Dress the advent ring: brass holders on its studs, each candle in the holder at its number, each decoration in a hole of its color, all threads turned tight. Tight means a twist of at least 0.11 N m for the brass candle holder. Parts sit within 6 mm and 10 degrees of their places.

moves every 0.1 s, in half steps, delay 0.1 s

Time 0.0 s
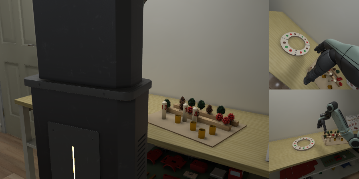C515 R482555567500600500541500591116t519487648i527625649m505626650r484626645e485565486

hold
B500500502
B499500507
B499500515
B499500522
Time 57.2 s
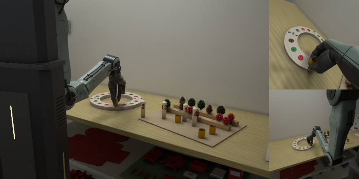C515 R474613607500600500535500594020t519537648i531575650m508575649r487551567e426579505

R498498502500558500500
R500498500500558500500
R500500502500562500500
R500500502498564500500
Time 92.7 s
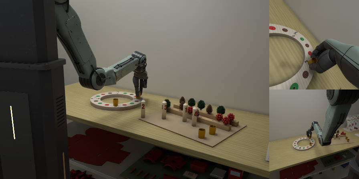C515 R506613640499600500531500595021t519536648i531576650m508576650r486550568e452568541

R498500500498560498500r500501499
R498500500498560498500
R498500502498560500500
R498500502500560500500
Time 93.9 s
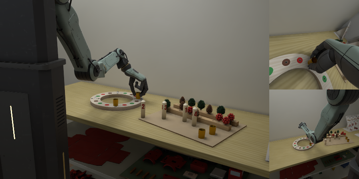C515 R506613640500600501598500480021t520536648i531576650m508575650r486551567e446559561

R498500502498550502500
R498500502498536502500
R498500502498522502500t501510497i499495498m499495498
R498500502498512502500t500502500i500499500m500499500
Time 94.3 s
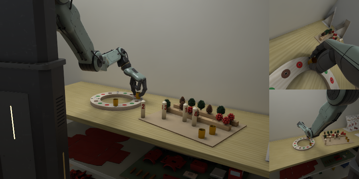C515 R506613640500600500588500453021t520536648i531576650m508576650r486551567e448551570

R500500500t500499500i500501500m500501500
R500500500500502500500
Rt500499500i500501500m500501500
Rt500499500i500501500
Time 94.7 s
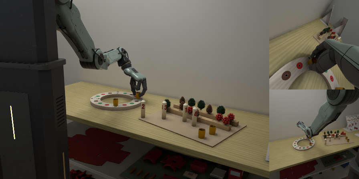C515 R506613640500600500587500450025t519534649i531578650m508578650r486551567e448550571

Rt500496500i500504500m500504500
Rt500495500i500505500m500506500r500498504
R500498500500496500500t500497500m500504500r500499506
R500498500500488500500i500501500r500499506
R500500500500476500500r500499507
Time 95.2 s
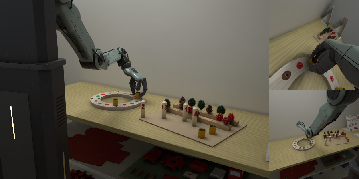C515 R506613641500600500588500453034t519530649i531583650m508583650r487550572e448551570

R500502498500466500500r500499506
R500500498500458500500r500499505
R500500500500448500500
R500500500502440500500
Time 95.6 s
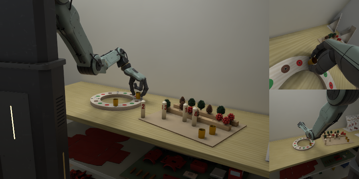C515 R506613640500600500598500479034t519530649i531582650m508583650r487549579e446559560

R498502498502434500500
R500500498500430500500
R500500498500430500500
R500500498502432500500
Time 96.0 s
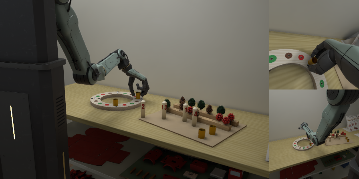C515 R506612640500600499596500530034t519530649i531582650m508583650r487548580e445566548

R500502498502434500500
R500500500502436500500
R500500500502438500500
R502502498502440502500
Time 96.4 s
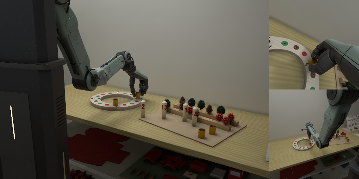C515 R506612640501600499570500572034t519530649i531582650m508583650r487548580e447569541

R502502498502440502500
R502500500502438502500
R502500500500438502500
R502500500500438500500
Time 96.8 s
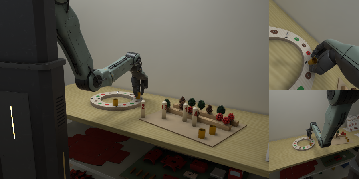C515 R506613640500600500530500595034t519530649i531582650m508583650r487548580e453567541

R500500500500436500500
R500500500500434502500
R502500498500434502500
R502500500500436502500t500501500i500497500m500497500
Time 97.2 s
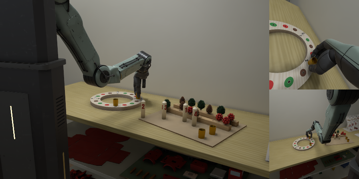C515 R506613640501600500475500597034t519530649i531582650m508583650r487548580e462561547

R502498500500442502500t500502499i500498499m500498499
R500498500500448502500t501507499i499496499m500496499r500500498
R500498500500462502500t500502500i500497500m500497500r500500501
R500498500500476500500t500502500i500497500m500496500r500500501
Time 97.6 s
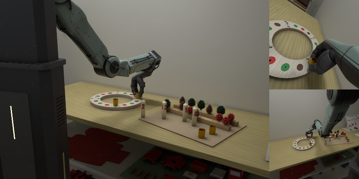C515 R506613640500600500441500580026t520534648i531578650m508579650r487548579e471552555

R500500500500488500500t500497500i500496500m500495500r500500501
R500500500i500498500m500495500
Rt500499500i500501500m500499500
R500500498t500506499i499498499m500498498r500500499
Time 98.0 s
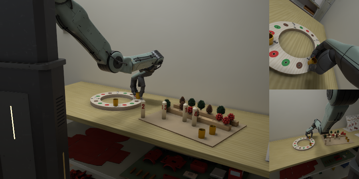C515 R506613640500600501436499577026t520532648i531577650m508575650r487548580e472550556

Rt501512498i499495499m500496498r500500496
Rt501514497i499494498m500494497
R500500498500506500500t501508499i500496499m500495499r500500496
R500500500500514500500i500495498m499494498r500500497
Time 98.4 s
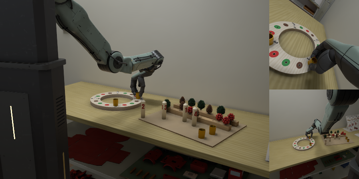C515 R506613640500600500438499578022t520536648i531576650m508576650r487549576e472551555

R500500500500528500500t501508498i499495499r500500497
R500500500500542500500r500500497
R498500498500554500500t501509498i499495499r500501497
R498500498500560500500t501511497i499494498r500501497
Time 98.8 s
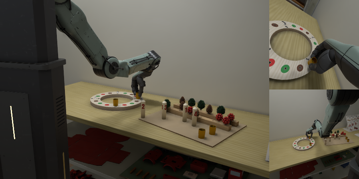C515 R506613640500600500464500593021t520536648i531576650m508575650r487549572e465558549

R498500500500564500500t501512497i499493498m500493497r500501497
R498500500500566498500r500501497
R498500500500566498500r500501498
R498500500500566500500r500502499
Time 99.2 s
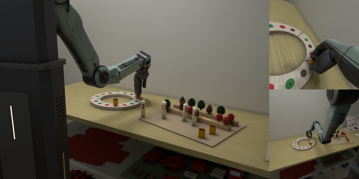C515 R506613640500600500512500599021t519536648i531576650m508575650r487550568e455566542

R498500500500564500500
R498500500498562498500
R498500502498560498500
R498500502498560500500
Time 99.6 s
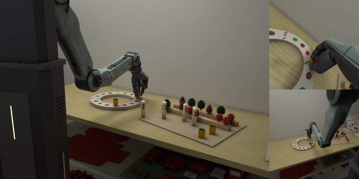C515 R506613640500600500557500582021t519536648i531576650m508575650r487552568e448569540

R498500502500560500500
R498500502498562500500
R498500502498564500500
R498500502498566498500
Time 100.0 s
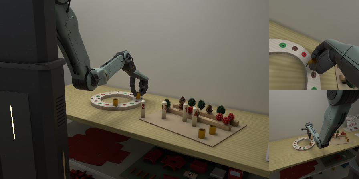C515 R506613640499600501588500547021t519536648i531576650m508575649r487552568e445568545

R498500502498568500500
R498500502498570500500
R497500504498568500500
R497500504498566500500
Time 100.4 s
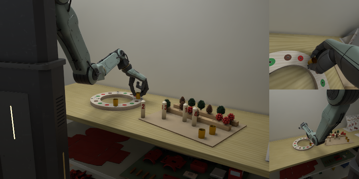C515 R506613640500600501600500497021t519536648i531575650m508575649r487552568e445562556

R498500502498560502500
R498500502498554502500
R498498502498542502500
R498498502498528502500t503511497
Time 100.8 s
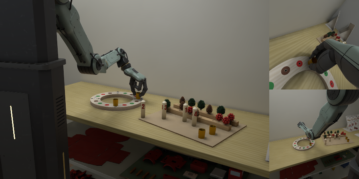C515 R506613640500600501591500458021t519536648i531575650m508575649r487552568e447553567

R498500502498516502500t501505499i500497499m500497499
R498500502498508500500t499500500i500501500m500501500
R498500502498504500500t500499500
Rt500499500
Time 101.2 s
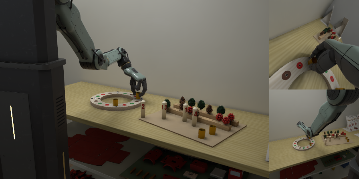C515 R506613640500600500587500451024t518535648i531577650m508577650r487552568e448550571

Rt500499500i500501500m500500499
R500500500t500498500i500502500m500501500
Rt500497500i500503500m500503500
Rm500503500
R500498500500492500500r500500501
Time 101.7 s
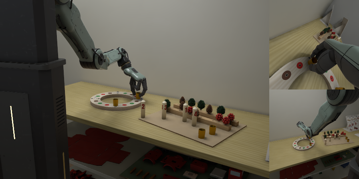C515 R506613640500600500587500451030t518532648i531580650m508580650r487552568e448550571

R500498500500480500500t501499500i500501500m500502500r500498505
R500500498500470500500i500501500r500497508
R500502498500462500500i500501500r500497508
R500502498500452500500r500499506
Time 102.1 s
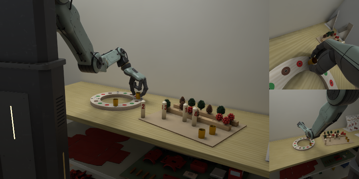C515 R506613640500600500595500470032t519531648i531581650m508582650r487549576e446556564

R500500500502442500500r500500504
R500500498502436500500r500500502
R500500498500432500500
R498500498500430500500
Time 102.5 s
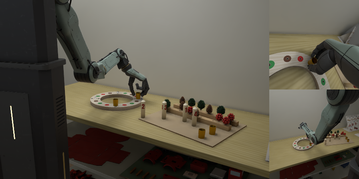C515 R506613640500600499598500518032t519531648i531581650m508582650r487549579e444564552

R500500498502430500500
R500500500502432500500
R502500500502436500500
R502502498502438500500
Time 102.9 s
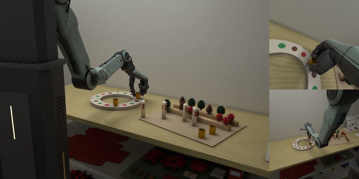C515 R506613640500600499577500564032t519531648i531581650m508582650r487548579e446569542

R500502498502440502500
R500502500502440502500
R502500500502438500500
R502500500500438502500
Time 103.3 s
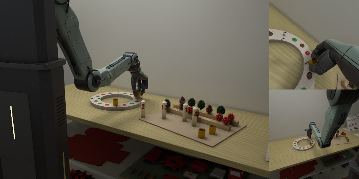C515 R506613640501600500540500592032t519531648i531582650m508582650r487548579e450569540

R502500500500438502500
R502500500500436502500
R500500498500434502500
R500498500500434502500
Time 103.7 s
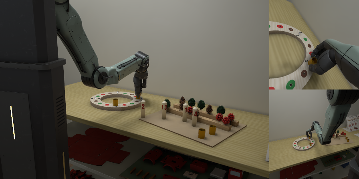C515 R506613640501600500492500600032t519531648i531582650m508582650r487548579e459564544

R502500500500436502500
R502500500500440502500t500502500i500498500m500497500
R500498500500444502500t501503500m500498500
R500498500500456500500t500500501i500499500m500499500
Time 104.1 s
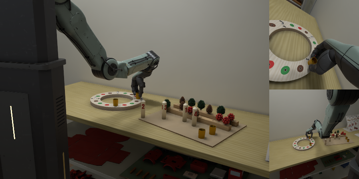C515 R506613640500600500448500586029t519533648i531580650m508580650r487548579e469555552

R500498500500470500500t500502500i500497500m500497500
R500500500500484502500t500504500i500495500m500495500
R500498500500494500500
R500500498t500499500i500495500m500495500
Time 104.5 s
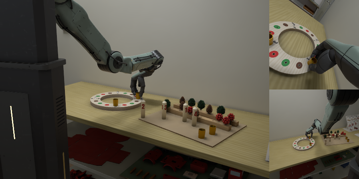C515 R506613640500600501436500577024t520534649i531577650m508576650r487548579e472550556

Rt500502500i500499500m500499500
Rt501508498i499496499m500497499r500500498
R500500498500506502500t501515496i499494497m500495497r500500496
R500500500500514502500t501515496i499493498m500494497
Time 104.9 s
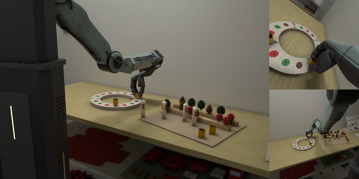C515 R506613640500600500438499578021t519535648i531576650m508575650r487549577e472551555

R500500500500524500500t501515496i499492498m500493497r500500497
R498500500500538498500r500500497
R498500500500552500500r500500497
R498500500500560500500t503515497r500501497
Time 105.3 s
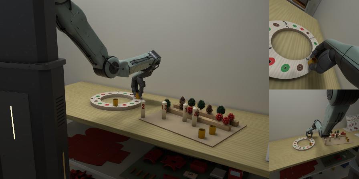C515 R506613640500600500462500592020t518536648i531575650m508575649r487549573e466558549

R498500500500564500500r500501497
R498500500500566500500
R498500500500566498500t503514496r500501497
R498500502498566498500
